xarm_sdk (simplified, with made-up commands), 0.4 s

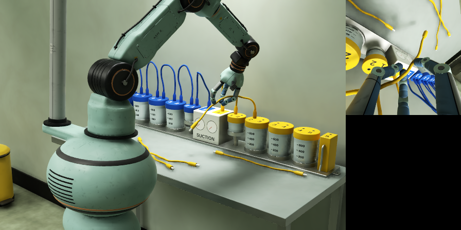R 560 -1 211, -1 42 -91, -16 90 41, 20, tips 0 -10 147, 30 17 146, -8 5 147. Base. Camera -974 -1092 676, 72 64 -27, 66 -75 0
arm.set_servo_cartesian([560.3, -0.9, 210.5, 155.6, 3.0, -171.5])
arm.set_gripper_position(120)
arm.move_thumb(0.0, -10.1, 146.7)
arm.move_index(29.6, 17.3, 146.2)
arm.move_middle(-8.5, 4.6, 147.0)
base.move(0.0, 0.0, 0.0)

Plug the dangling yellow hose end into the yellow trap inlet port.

arm.set_servo_cartesian([529.2, 30.0, 187.6, 158.4, 4.7, -168.0])
arm.move_index(29.7, 17.4, 146.2)
arm.move_middle(-8.3, 4.6, 147.0)
